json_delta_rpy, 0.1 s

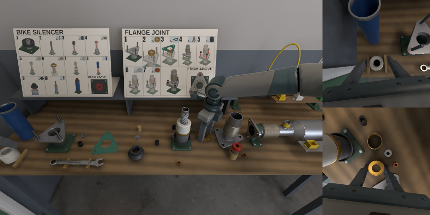R 634 -206 16, 0 -1 -100, 73 -69 0, 55. L 523 627 79, 41 3 -91, 9 -100 0, 80. Base. Head 0 40. Camera 140 2 594, 77 0 -64, 0 -100 0

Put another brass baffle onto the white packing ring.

{"right": {"position": {"x": -0.4, "y": 0.9, "z": 19.1}, "grip": 0.36}}
